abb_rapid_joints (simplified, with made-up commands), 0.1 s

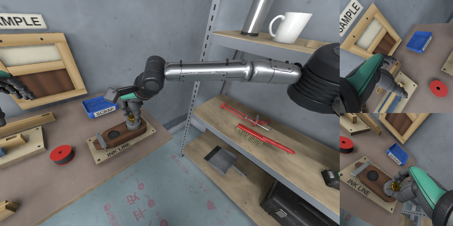R joints 122 33 -105 103 76 -53 45, 571 2 79, -1 -1 -100, 84 54 -1, 23, tips 14 28 124, 25 66 126, 6 67 126, -10 40 60, -21 40 54. L joints 99 71 -65 110 72 -78 37, 575 300 157, 0 0 -100, -100 2 0, 96, tips 15 12 123, 21 -106 124, 4 -106 125, -13 -107 122, -28 -104 102. Torso joints 131. Base. Camera 215 -24 393, 73 -23 -64, -24 -97 7
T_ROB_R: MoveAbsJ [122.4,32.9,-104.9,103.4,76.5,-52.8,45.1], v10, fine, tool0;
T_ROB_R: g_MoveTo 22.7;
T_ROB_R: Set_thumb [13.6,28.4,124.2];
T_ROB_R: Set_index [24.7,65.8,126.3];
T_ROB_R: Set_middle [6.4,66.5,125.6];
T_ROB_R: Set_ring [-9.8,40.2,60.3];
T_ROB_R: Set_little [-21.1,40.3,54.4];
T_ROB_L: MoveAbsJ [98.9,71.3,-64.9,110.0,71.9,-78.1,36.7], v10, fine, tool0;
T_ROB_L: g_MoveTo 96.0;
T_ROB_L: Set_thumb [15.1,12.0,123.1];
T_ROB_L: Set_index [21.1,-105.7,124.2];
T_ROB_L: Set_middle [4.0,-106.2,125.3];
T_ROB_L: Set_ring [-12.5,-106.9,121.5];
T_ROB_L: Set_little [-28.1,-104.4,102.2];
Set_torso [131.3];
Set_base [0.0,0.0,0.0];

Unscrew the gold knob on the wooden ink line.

T_ROB_R: MoveAbsJ [116.7,34.9,-99.3,97.1,94.5,-49.3,7.0], v300, fine, tool0;
T_ROB_R: g_MoveTo 8.0;
T_ROB_R: Set_thumb [17.1,44.4,119.2];
T_ROB_R: Set_index [22.4,52.3,122.5];
T_ROB_R: Set_middle [6.3,56.1,121.7];
T_ROB_R: Set_ring [-9.8,40.6,57.6];
T_ROB_R: Set_little [-20.8,40.0,53.1];
T_ROB_L: MoveAbsJ [98.9,71.4,-64.9,110.2,71.9,-78.2,36.8], v10, fine, tool0;
Set_base [-0.2,-0.2,0.0];
